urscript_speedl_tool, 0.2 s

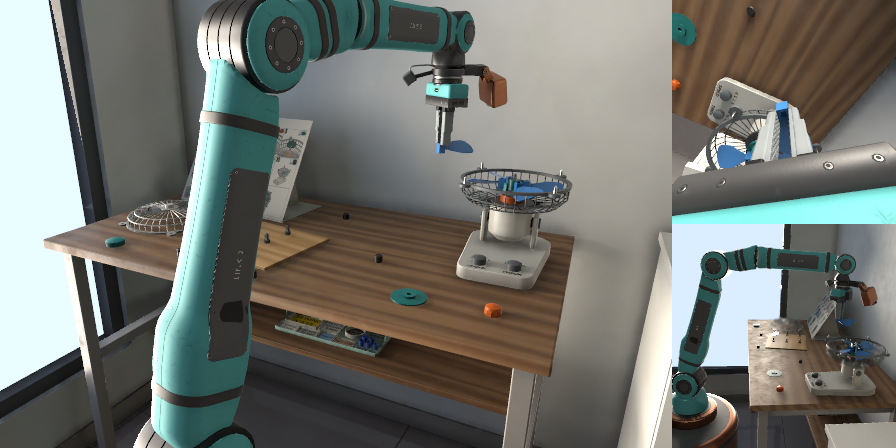R 241 178 1136, 0 100 0, -27 0 96, 13. Base. Camera 441, 0 32 95, 100 0 0

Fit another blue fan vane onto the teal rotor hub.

speedl(in_tool([-0.239, -0.125, -0.007, 0.00, -0.01, -0.36]), a=5)
rq_move(254)
set_base([0.000, 0.000, 0.00])
